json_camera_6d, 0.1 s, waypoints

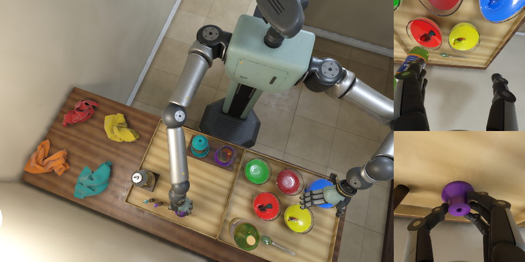R -80 408 1111, 2 58 82, 100 -1 -2, 38, tips 0 -28 144, 23 24 146, 0 27 146, -23 15 146. L 516 321 891, -15 69 71, 95 31 -10, 126, tips 0 75 145, 23 -74 147, 0 -74 146, -23 -74 147. Base. Camera 1232, -1 -27 -96
{"right": {"position": [-0.080, 0.408, 1.111], "rotation": [0.005, -0.816, 0.578, 1.000, -0.006, -0.017], "gripper": 0.038, "thumb": [0.000, -0.028, 0.144], "index": [0.023, 0.024, 0.146], "middle": [0.000, 0.027, 0.146], "ring": [-0.023, 0.015, 0.146]}, "left": {"position": [0.516, 0.321, 0.891], "rotation": [0.287, -0.656, 0.698, 0.946, 0.310, -0.098], "gripper": 0.126, "thumb": [0.000, 0.075, 0.145], "index": [0.023, -0.074, 0.147], "middle": [0.000, -0.074, 0.146], "ring": [-0.023, -0.074, 0.147]}, "base": [0.000, 0.000, 0.000]}

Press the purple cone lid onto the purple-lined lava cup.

{"right": {"position": [-0.080, 0.404, 1.097], "rotation": [-0.002, -0.817, 0.577, 1.000, -0.013, -0.015], "gripper": 0.022, "thumb": [0.000, 0.010, 0.125], "index": [0.023, 0.004, 0.139], "middle": [0.000, 0.005, 0.138], "ring": [-0.023, -0.006, 0.136]}, "left": {"position": [0.516, 0.321, 0.891], "rotation": [0.287, -0.656, 0.698, 0.946, 0.311, -0.097], "gripper": 0.125, "thumb": [0.000, 0.075, 0.145], "index": [0.023, -0.074, 0.147], "middle": [0.000, -0.074, 0.147], "ring": [-0.023, -0.074, 0.147]}, "base": [0.000, 0.000, 0.000]}
